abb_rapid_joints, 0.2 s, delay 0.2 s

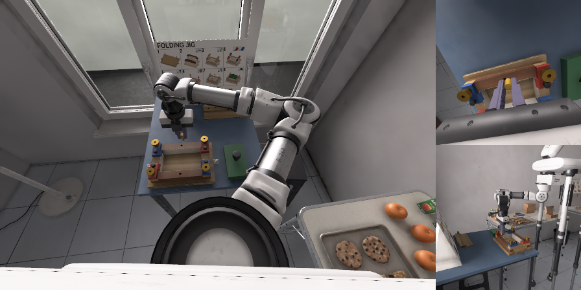R joints 37 88 -89 116 -92 92 -106, 656 153 105, 1 -1 -100, 7 -100 1, 14. Torso joints 632. Base. Head 1 55. Camera 242 2 632, 58 1 -82, 2 -100 0
MoveAbsJ [37.3,87.8,-89.1,115.7,-92.0,92.3,-105.7], vmax, fine, tool0;
g_MoveTo 13.7;
Set_torso [631.5];
Set_base [0.0,0.0,0.0];
Set_head [1.3,54.9];

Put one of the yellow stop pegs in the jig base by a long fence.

MoveAbsJ [36.5,85.8,-90.3,117.2,-94.2,91.7,-105.9], vmax, fine, tool0;
g_MoveTo 0.5;
Set_torso [632.7];
Set_base [0.0,0.1,0.0];
